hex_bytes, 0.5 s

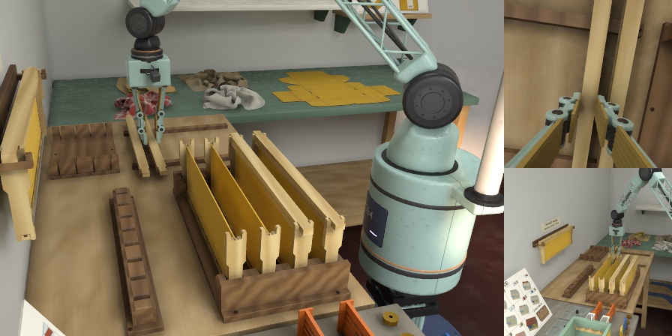R -288 576 1439, 0 100 0, -95 0 -31, 24. Base. Camera 621, 2 42 91, 100 -4 0

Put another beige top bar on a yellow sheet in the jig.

87C80456C800800800FF8800800800
